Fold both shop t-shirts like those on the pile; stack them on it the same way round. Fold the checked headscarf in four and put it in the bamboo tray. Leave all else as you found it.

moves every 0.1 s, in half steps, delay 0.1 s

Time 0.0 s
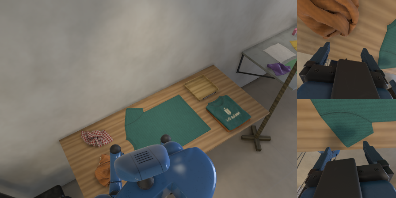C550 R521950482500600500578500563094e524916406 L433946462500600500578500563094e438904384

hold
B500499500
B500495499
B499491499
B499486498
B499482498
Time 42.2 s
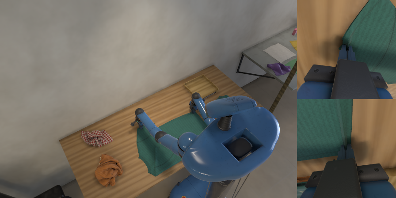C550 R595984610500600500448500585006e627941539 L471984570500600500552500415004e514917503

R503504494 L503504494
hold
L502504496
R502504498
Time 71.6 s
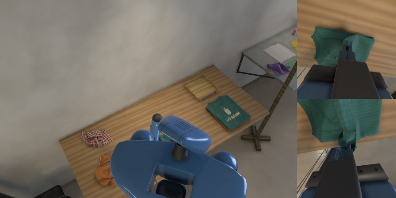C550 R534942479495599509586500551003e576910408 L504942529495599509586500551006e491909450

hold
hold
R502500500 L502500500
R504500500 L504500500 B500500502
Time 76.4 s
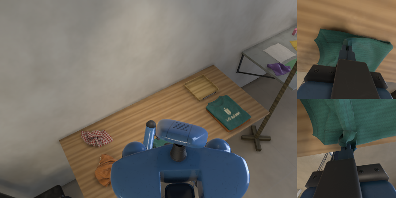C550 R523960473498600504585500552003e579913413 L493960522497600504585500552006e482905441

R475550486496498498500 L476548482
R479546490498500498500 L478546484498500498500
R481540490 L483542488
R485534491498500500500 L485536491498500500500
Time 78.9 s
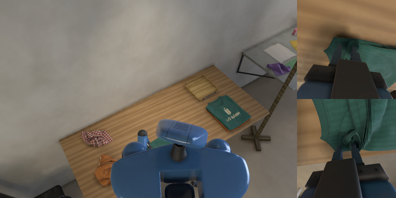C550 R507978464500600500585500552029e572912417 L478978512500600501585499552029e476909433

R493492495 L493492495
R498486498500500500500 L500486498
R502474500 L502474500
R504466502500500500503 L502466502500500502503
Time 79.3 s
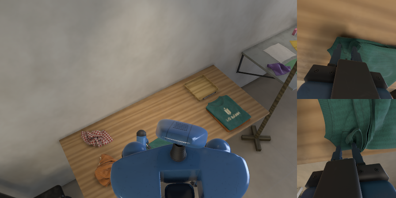C550 R506976463500600500585500552032e571912417 L476976511500600501585499552032e476909431

R504460502 L504458502
R504458502 L506458503
R504474502 L504474502
R502492502
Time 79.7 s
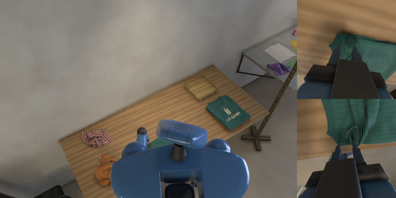C550 R507967463500600500585500552035e571912417 L477967512500600501585500552035e476909431

hold
hold
B500499500
B503494500
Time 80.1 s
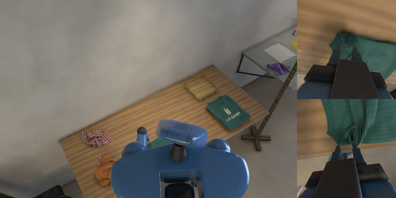C550 R507967464500600500585500552035e571912417 L477967512500600501585500552035e476909431

L500498500 B509484500
B515473501
L509500505498500500500 B521463501
B525455501
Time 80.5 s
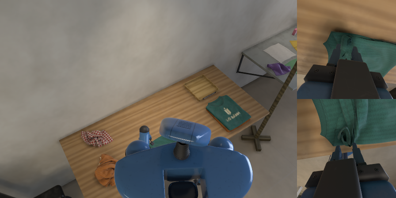C550 R514967468500600500585500553035e578912420 L484967516500600501585499552035e482909435

L507500505 B528450501
B530447501
B531446501
B529447501
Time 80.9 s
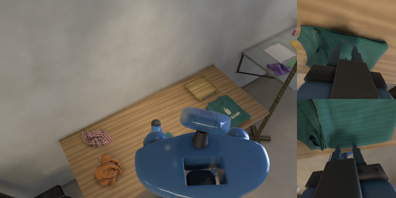C550 R537967482500600500585500553035e599912433 L508967530500600500585500552035e503909448

B527452501
B523458501
B519466500
B513476500
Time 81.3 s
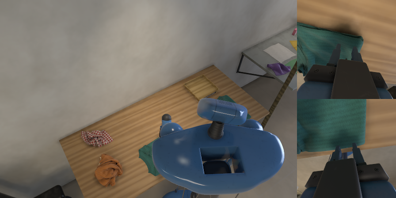C550 R558967494499600499585501553035e620912446 L528967542500600500585500553035e525909460

B507488500
hold
hold
hold
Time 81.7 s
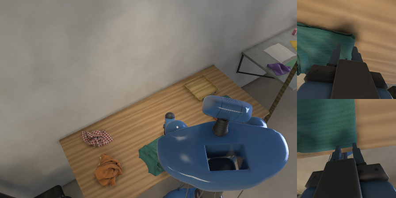C550 R562967496500600500585501553035e627912450 L532967544500600500585500553035e531909464

hold
hold
hold
R502500500
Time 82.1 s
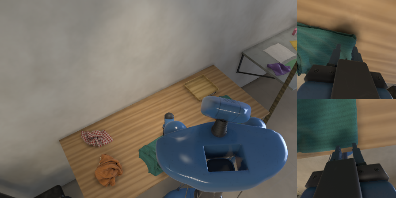C550 R562967496500600500585500553035e626912450 L532967544500600500585500553035e531909464

hold
hold
hold
R504504502498500502500 L502504502498500502500
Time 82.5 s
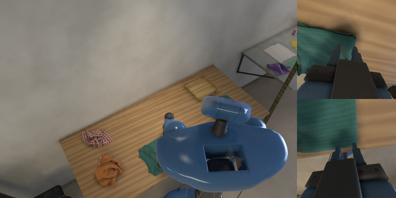C550 R561967496500600500585500553035e627912450 L532967544500600500585500553035e531909464

R507508505497500506503 L506508503497500506500
R509510507495500509500 L508510503495500509500
R511512509495500509500 L508512503495500511503
R511516511493502511500 L508516503493500511500
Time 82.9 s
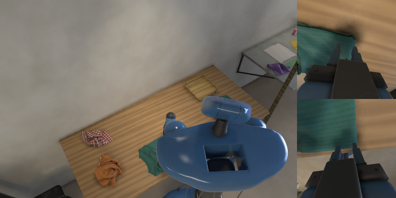C550 R563969497495600497585506553038e628912449 L533969545495600497585506553035e532909466

R511518511493502513500 L509518505491500513504
R511518509493500513500 L509518505493500513500
R511516509493500511500 L508516503495502511500
R509512507495500509500 L508512501495502509500
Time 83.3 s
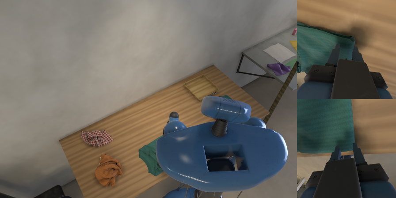C550 R565973499486599491584516552038e630912449 L535973546486599492584516552039e534907471

R507508505497500506503 L506506501497500506500
hold
L500500500
hold
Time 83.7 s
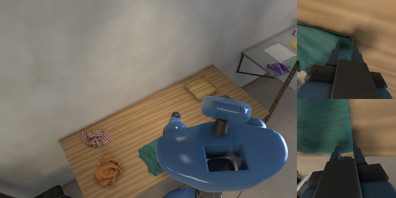C550 R567974500482598489583521551040e631912449 L536974546482598490583520551039e536906473

R500500500
hold
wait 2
R500506500 L500506500500500500503
R500512500502500498503 L502512500500500498504
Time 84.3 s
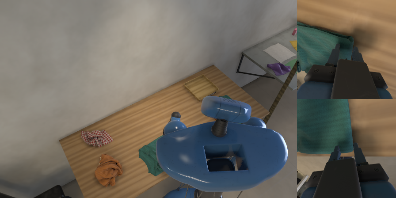C550 R567974500483598489583521551041e631912449 L536974546482598490583520551039e535906473

R500518500 L502518502
R500522500502500498504 L502522502502500496506
R500524500504500496500 L504524500504500496500
R500522502 L504524498504500496500
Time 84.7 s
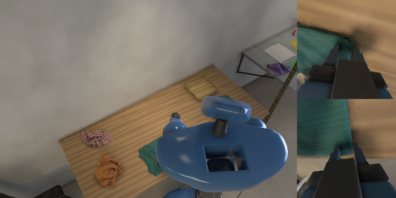C550 R567978500484598490584519551045e631912449 L536978546484598490584519551045e535905474

R500518500502500498500 L504520500
R500514500502500498500 L502514500502500498500
R500508500
hold
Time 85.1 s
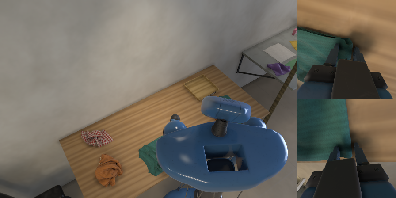C550 R566982501486599492584516552045e630912450 L537982546486599492584516552045e535905474

hold
hold
R498500498498500502495 L498502498498500502494
R496500496496500504488 L496502496496500504488
R494502497496500504500 L494500497497500506500
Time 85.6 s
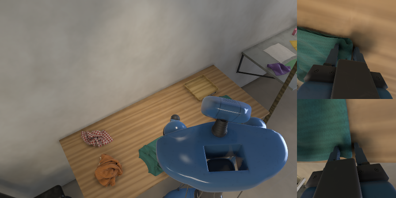C550 R566983500485598491584518552045e630912450 L536983546485598491584518551043e535905474

R494502497497500506482 L494500497497500506484
R494500497497500506500 L494500497496500504500
R494500497497500506490 L493502495496500504492
R494500497497500506500 L493502495497500506500
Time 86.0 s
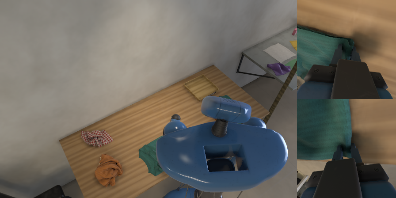C550 R565983500481597488583522551022e630912450 L535982545481598488583522551021e536905475

R495500494497500506490 L494500497495500507492
R493500495497500506500 L491502495495500507500
R493504495494500505495 L491502495497500506494
R494504497494500505500 L494502497497500506500
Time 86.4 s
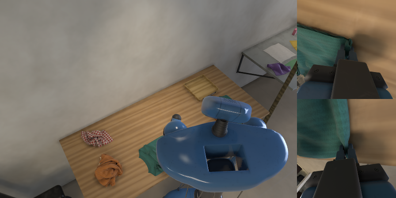C550 R563982499476596486582528550010e631912449 L534982544476596486582528550010e536904477

R496504496497500506495 L496504496497500506495
R498506498497500506495 L498504498495500507495
R500506498496500504500 L498504498494500505500
hold
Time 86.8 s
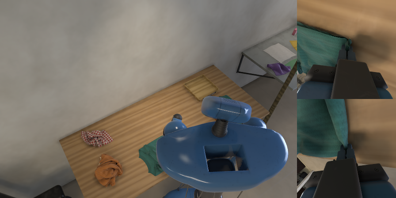C550 R563982499471594483580534549008e631912449 L533982544471594482580534549008e537903479

hold
hold
R502496500502498496500 L500494500502498498500
R506486503503498492500 L502484502505498493500
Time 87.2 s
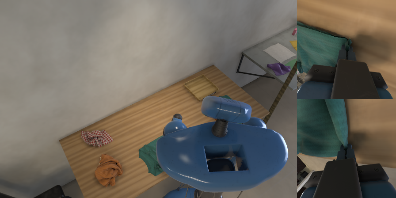C550 R563982499471594483580533549008e631912449 L533982544472594482580534549008e537903479

R509480505505496491500 L502478504505498491500
R507474505507496491500 L504476504505496489500
R509474505507496489500 L504474504507496489500
R511474507507496489500 L504472504507496489500
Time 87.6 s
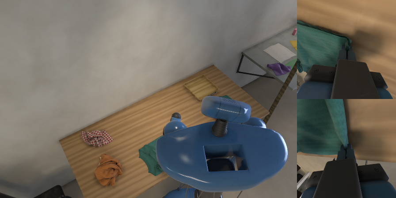C550 R565977500478597486581526553008e631912449 L534977545479597486581525553008e536905476

R511472509507496489500 L505472506507496489500
R511470509507496487500 L505470506507496489500
R513468511509494487500 L507468505509494489500
R515466511509494487500 L507468505509494487500
